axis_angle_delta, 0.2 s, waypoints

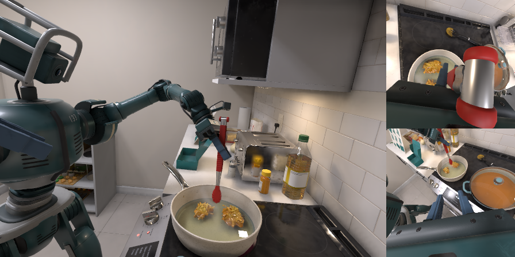R 401 -213 369, 31 73 -61, 92 -38 1, 36. L 589 200 249, 66 -21 -72, -5 -97 24, 14. Base. Camera 691 -378 470, -34 91 -24, 93 36 6

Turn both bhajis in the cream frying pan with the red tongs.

right position: 0.0 0.0 0.0
left position: -0.6 -1.5 0.5; rotation: 0.96 -0.06 0.28 5.4; gripper: 0.9
base: 0.0 0.0 0.0
